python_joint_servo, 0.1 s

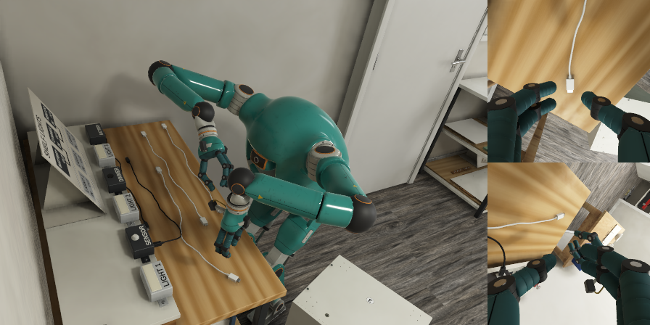R joints 129 58 -76 125 84 -39 -8, 420 113 210, 19 77 -61, -50 62 61, 29, tips 0 -24 145, 12 22 147, -12 22 147. L joints 116 88 -72 112 104 -92 73, 479 281 125, 2 0 -100, -93 -37 -2, 30, tips 0 24 146, 12 -23 147, -12 -23 147. Torso joints 359. Base. Camera 1007 889 985, -54 -62 -57, -80 58 13
right.servo_j([2.248, 1.019, -1.328, 2.179, 1.466, -0.681, -0.141])
right.gripper.move(0.029)
right.move_thumb(0.000, -0.024, 0.145)
right.move_index(0.012, 0.022, 0.147)
right.move_middle(-0.012, 0.022, 0.147)
left.servo_j([2.018, 1.531, -1.261, 1.950, 1.822, -1.611, 1.280])
left.gripper.move(0.030)
left.move_thumb(0.000, 0.024, 0.146)
left.move_index(0.012, -0.023, 0.147)
left.move_middle(-0.012, -0.023, 0.147)
torso.move(0.359)
base.move(0.000, 0.000, 0.000)

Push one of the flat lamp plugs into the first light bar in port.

right.servo_j([2.248, 1.020, -1.328, 2.180, 1.464, -0.681, -0.139])
right.move_index(0.012, 0.023, 0.147)
right.move_middle(-0.012, 0.023, 0.147)
left.servo_j([2.019, 1.530, -1.261, 1.949, 1.822, -1.613, 1.280])
left.move_middle(-0.012, -0.023, 0.146)
base.move(0.004, -0.001, 0.056)
